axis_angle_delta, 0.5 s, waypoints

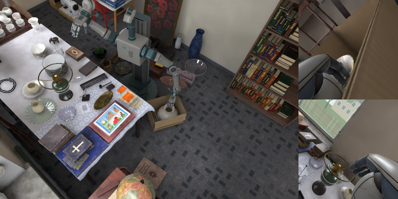R 422 -222 1138, 34 0 -94, 94 0 34, 93, tips 15 -10 122, 21 103 119, 4 105 123, -13 105 119, -28 101 98. L 70 486 162, 20 4 -98, -98 0 -20, 32, tips 16 -25 122, 22 -76 123, 5 -67 123, -12 -67 119, -27 -72 108. Camera 1319 809 2258, -48 -23 -84, -48 88 4

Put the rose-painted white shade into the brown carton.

left position: 0.0 0.0 0.0; gripper: 3.8; thumb: -0.1 0.4 0.0; index: -0.1 0.3 0.0; middle: -0.1 -0.6 0.0; ring: 0.0 -0.6 0.0; little: 0.0 -0.4 -0.1
